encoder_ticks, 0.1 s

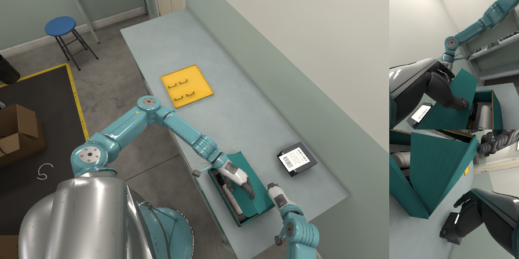R joints 83 36 -81 84 88 -42 -60, 623 -102 124, 53 1 -85, -3 100 -1, 47, tips 15 4 125, 15 89 125, 6 44 74. L joints 73 39 -77 113 63 -26 23, 477 -29 186, 8 -55 -83, -51 69 -51, 47, tips 17 -5 124, 15 -89 126, 7 -43 74. Torso joints 281. Base. Camera 282 -81 939, 19 43 -88, 89 -46 -3
2990,2453,1124,2999,3044,1573,1361,47,15,4,125,15,89,125,6,44,74,2882,2496,1175,3330,2766,1757,2304,47,17,-5,124,15,-89,126,7,-43,74,281,0,0,2048

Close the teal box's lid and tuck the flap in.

2982,2359,1112,2908,3041,1573,1383,47,15,4,125,15,89,125,6,44,74,2882,2495,1174,3326,2769,1761,2299,47,15,-5,124,15,-89,125,7,-43,75,281,0,0,2048
